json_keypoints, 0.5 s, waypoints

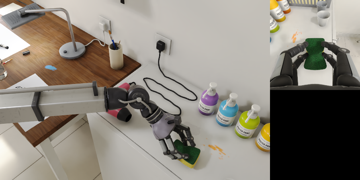R -18 -958 858, -44 -63 -64, -82 58 0, 35, tips 19 -26 147, 18 25 146, -18 25 147, -18 -25 147. Camera -444 -778 1611, 69 -2 -73, -5 -100 -1
{"arm": {"points": [34.9, -882.7, 935.1, 4.3, -973.4, 857.8, -40.4, -941.9, 857.8], "thumb": [18.8, -25.6, 147.1], "index": [18.4, 25.1, 146.4], "middle": [-18.4, 25.5, 146.7], "ring": [-18.4, -25.5, 146.8]}}

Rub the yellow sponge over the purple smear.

{"arm": {"points": [31.7, -887.3, 929.5, 3.6, -974.5, 847.3, -40.5, -943.3, 847.1], "thumb": [18.5, -25.5, 146.9], "index": [18.4, 25.0, 146.4], "middle": [-18.4, 16.7, 144.6], "ring": [-18.4, -15.1, 144.6]}}
